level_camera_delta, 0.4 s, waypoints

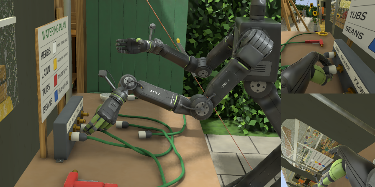R -40 290 1824, -14 -16 -98, -99 3 14, 96, tips 15 -12 123, 21 106 124, 4 106 125, -13 107 122, -28 104 102. L -174 526 1315, -66 75 -2, -4 0 100, 22, tips 13 -30 124, 24 -67 126, 6 -68 126, -10 -43 56, -22 -42 51. Camera 600, 1 28 96, 100 -3 0

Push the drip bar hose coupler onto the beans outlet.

R500500500500500500500 L498500500500500500485t503479493i499511497m500512495r500500500l500500500
